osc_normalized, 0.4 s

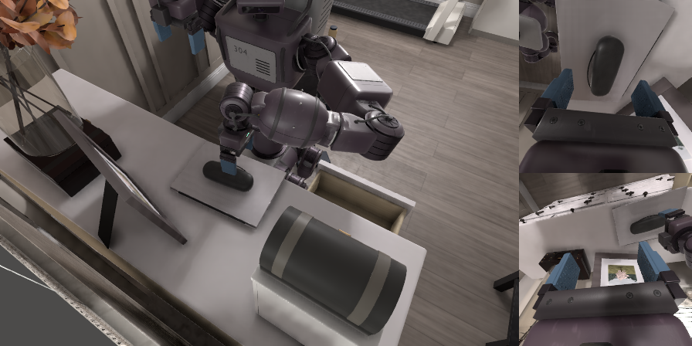R 459 -4 1418, 0 0 -100, 0 100 0, 94. L 545 204 1191, 12 2 -99, 98 16 13, 94. Camera 942 524 1829, -49 -31 -82, -53 85 -1

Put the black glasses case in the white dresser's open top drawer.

[0.000, 0.000, 0.000, 0.000, 0.000, 0.000, -1.00, 0.015, -0.014, -0.005, 0.014, 0.005, -0.021, -1.00]
